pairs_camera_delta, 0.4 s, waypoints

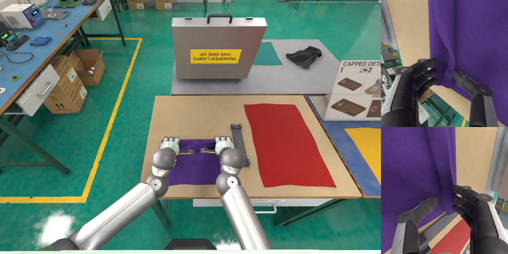R 137 93 803, 1 -6 100, 2 -100 -7, 30, tips 0 -24 145, 23 23 147, 0 23 147, -23 23 147. L -81 98 801, 1 -4 100, -2 100 4, 30, tips 0 25 145, 23 -23 146, 0 -23 147, -23 -23 146. Base. Head 0 52. Camera 1523, 0 -62 -79

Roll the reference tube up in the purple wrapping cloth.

R: position x=-1 y=+4 z=-38 rotation rx=+6.1 ry=+0.3 rz=+0.4 grip=+1 thumb thumb_x=+0 thumb_y=+1 thumb_z=+0 index index_x=+0 index_y=+0 index_z=+0 middle middle_x=+0 middle_y=+0 middle_z=+0 ring ring_x=+0 ring_y=+0 ring_z=+0 | L: position x=-2 y=+3 z=-38 rotation rx=+5.9 ry=+0.2 rz=+0.0 grip=+1 thumb thumb_x=+0 thumb_y=+0 thumb_z=+0 index index_x=+0 index_y=+1 index_z=+0 middle middle_x=+0 middle_y=+0 middle_z=+0 ring ring_x=+0 ring_y=+0 ring_z=+0 | base forward=+0 left=+0 turn_left=+0.0
